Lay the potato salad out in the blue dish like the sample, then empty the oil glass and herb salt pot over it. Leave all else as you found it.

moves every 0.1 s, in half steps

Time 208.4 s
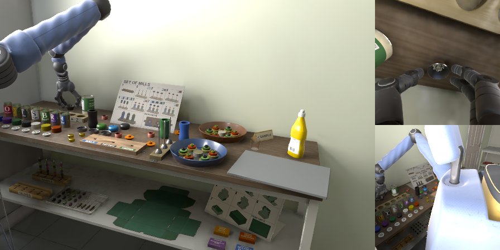C518 R324632732504594534401500514063t500456676i515542678m485542678e393488650

R499508497t500505500i500495500
R499502497i500495500m500495500
Rt500505500i500495500m500496500
Rt500505500i500495500m500495500
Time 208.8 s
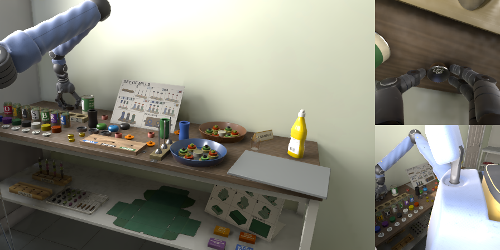C518 R324634732504594534401499514053t500462676i515537678m485537678e393489651

Rt500505500i500495500m500496500
Rt500505500i500495500m500496500
Rt500505500i500495500m500496500
Rt500499500i500495500m500500501
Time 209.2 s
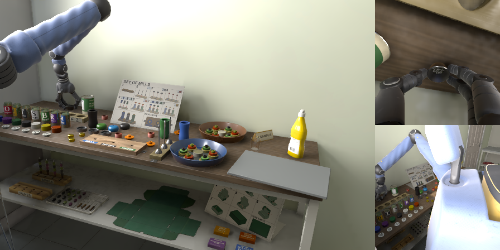C518 R324634732504594534401499514044t500467677i515533678m485533678e393489651

Rt500501500i500499500m500499500
Rt500505499i500497499m500497499
Ri500498499
Ri500497499m500497499
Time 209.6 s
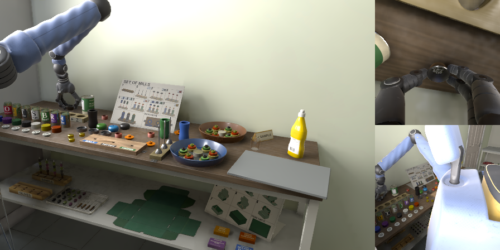C518 R324634732504594534401499514043t500467677i515532678m485533678e393489651

R499484497i500496499
R499468497
R498448499500504500500
R497432497499510502500
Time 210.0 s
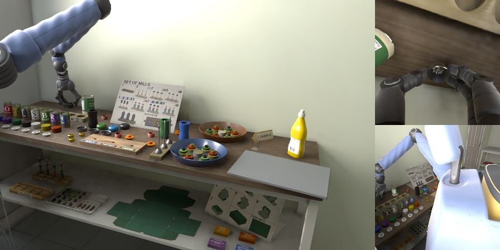C518 R325628732504594534401499515042t500468677i515532678m485533678e393486649

R496412499499516504500
R499398497498522506500
R503388497498524506500e512464468
R509386492496526507500
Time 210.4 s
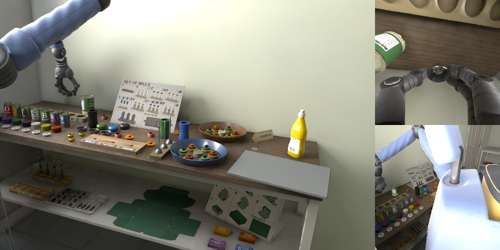C518 R325608731505594533404495528042t500468677i515532678m485533678e395477642

R523394480496530507500
R543406463498532508500
R564434445498532508500
R580462433498530508500
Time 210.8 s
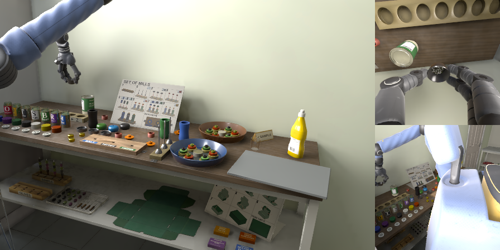C518 R333590724506595530413490549042t500468677i515532678m485533678e404471630

R588486429496526507500
R588494427496526505500e588538434
R586498427496526505500
R589498425496524505500
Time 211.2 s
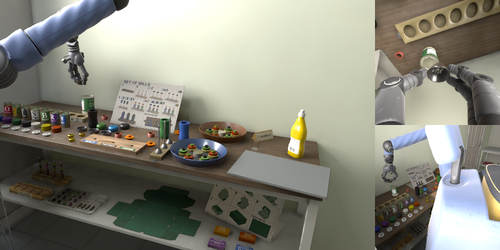C518 R352588709506596527425486565042t500468677i515532678m485533678e423477615

R589498425496524505500
R589498425498524506500
R588498427496526505500
R588500429496524505500e576586426
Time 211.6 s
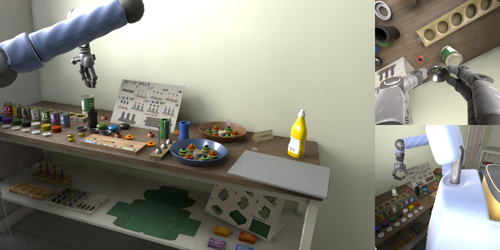C518 R371588694505597525438483577042t500468677i515532678m485533678e441490597

R569500442497520503500e558578443
R549500457497514501500e540564460
R538498468498512499500e525540468
R535498469498510499500e520522462
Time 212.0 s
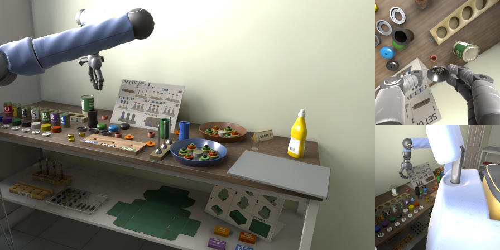C518 R383588684505597523448483584042t500468677i515532678m485533678e451503586

R536496467497510501500e518512457
R536496467497510501500e516508457
R535496469497510501500e513504458
R532498470499510502500e514508456
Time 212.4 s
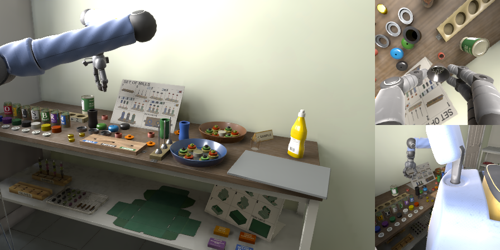C518 R391588678505597522454483587042t500468677i515532678m485533678e454504577

R532496470499510502500e514510456
R533496469499510502500e512508456
R533496469497510501500e510500455
R532496470497510501500e507490452
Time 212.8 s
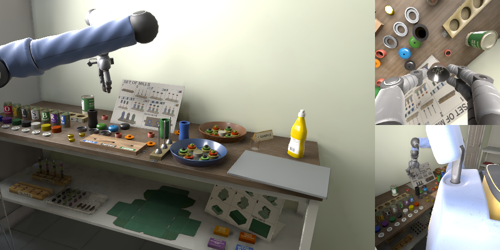C518 R398588672504598521461482590042t500468677i515532678m485533678e456505567

R534498471499510502500e500476448
R535496469499510502500e494464446
R539496462499512502500e490448434
R555496452499516504500e479428416
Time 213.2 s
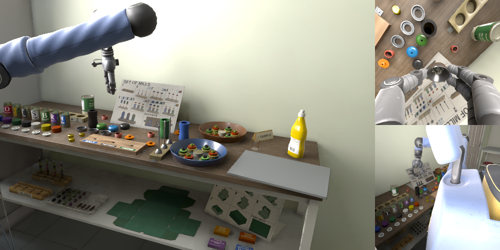C518 R406589666504598520469482593042t500468677i515532678m485533678e455497555

R569494442499518504500e480440404
R578494432498522506500e486464399
R583496430498524506500
R588496427498524506500
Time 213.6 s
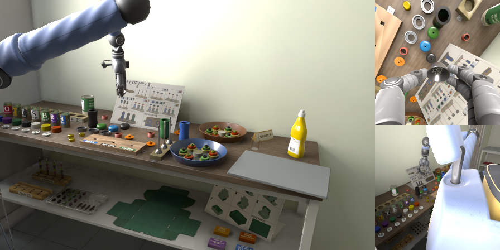C518 R422588652503598518484482597042t500468677i515532678m485533678e451487534

R588494427498524506500
R588494427498524506500
R588496427498524506500
R588496427498524506500
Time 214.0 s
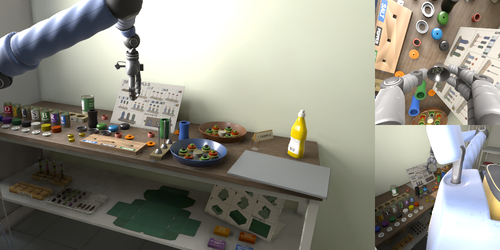C518 R441588637501599517502483598042t500468677i515532678m485533678e447483515

R588496427496526505500
R586496427496526505500
R586496429498524506500
R588496429498524506500
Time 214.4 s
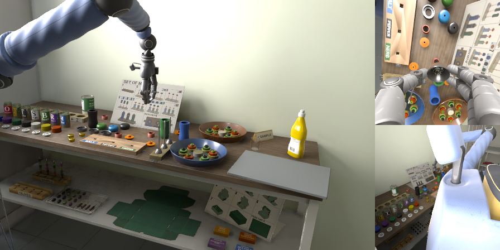C518 R460588621499599516521485597042t500468677i515532678m485533678e442482501

R588496427496524505500
R588496429496524505500
R588496429498524506500
R586500429498526506500
